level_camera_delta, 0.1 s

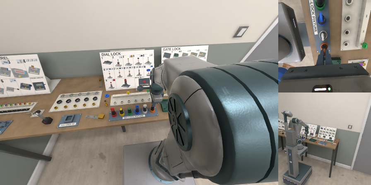R 92 480 357, 0 100 1, -12 -1 99, 4. Base. Head -7 46. Camera 563, 0 72 69, 100 0 0

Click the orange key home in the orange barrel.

R500500500500500500496 B500500500 E500500
